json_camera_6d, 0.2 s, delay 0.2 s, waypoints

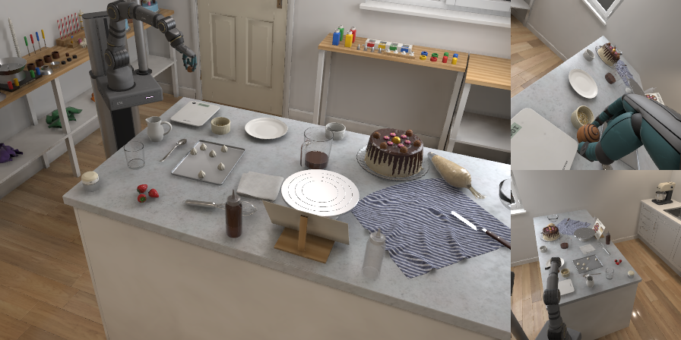R -300 -468 2284, -1 82 57, 85 30 -43, 14, tips 13 21 104, 12 56 105, 5 37 54. Base. Camera 1162, 1 -82 -57
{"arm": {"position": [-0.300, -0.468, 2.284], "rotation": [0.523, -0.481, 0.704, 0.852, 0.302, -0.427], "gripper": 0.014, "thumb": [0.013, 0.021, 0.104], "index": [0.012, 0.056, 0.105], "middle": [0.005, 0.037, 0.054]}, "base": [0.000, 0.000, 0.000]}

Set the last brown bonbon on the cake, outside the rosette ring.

{"arm": {"position": [-0.300, -0.469, 2.284], "rotation": [0.529, -0.479, 0.701, 0.849, 0.308, -0.430], "gripper": 0.000, "thumb": [0.013, 0.027, 0.103], "index": [0.014, 0.049, 0.104], "middle": [0.005, 0.037, 0.054]}, "base": [-0.055, 0.105, -0.151]}
